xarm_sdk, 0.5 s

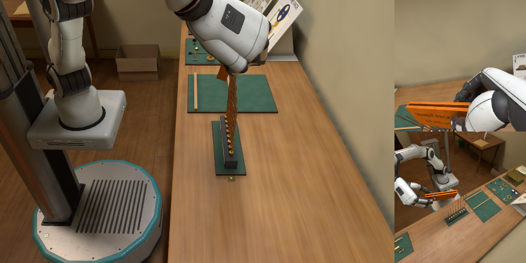R 569 -277 449, 0 69 -73, 95 -24 -22, 15, tips 21 48 176, 33 85 178, 8 85 177, -15 61 79, -31 59 72. Base. Camera 497 -870 743, 0 74 -67, 100 1 1
arm.set_servo_cartesian([569.0, -276.9, 448.9, -163.0, -40.5, 64.7])
arm.set_gripper_position(97)
arm.move_thumb(21.3, 48.1, 175.8)
arm.move_index(33.3, 85.0, 177.8)
arm.move_middle(8.4, 84.7, 177.4)
arm.move_ring(-14.5, 61.3, 79.0)
arm.move_little(-31.3, 59.5, 71.7)
base.move(0.0, 0.0, 0.0)

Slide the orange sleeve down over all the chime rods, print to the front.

arm.set_servo_cartesian([588.6, -227.7, 452.4, -175.5, -53.6, 86.0])
arm.set_gripper_position(5)
arm.move_thumb(25.6, 82.9, 161.1)
arm.move_index(30.3, 66.4, 170.9)
arm.move_middle(7.7, 68.1, 169.6)
arm.move_ring(-14.8, 61.8, 78.6)
arm.move_little(-30.7, 59.4, 71.7)
base.move(0.1, -0.1, 0.0)
